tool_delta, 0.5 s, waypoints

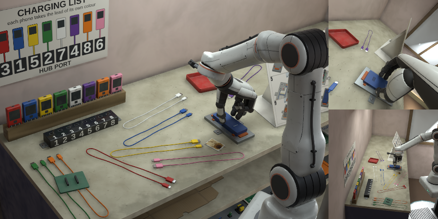R 320 1086 1565, 2 100 2, 80 -3 61, 39, tips 21 36 177, 34 97 178, 9 97 178, -14 57 94, -30 56 85. Camera 1139, 5 57 82, 100 -8 0

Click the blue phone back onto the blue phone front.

R500500494500500500501t500500500i500500500m500500500r500500500l500500500
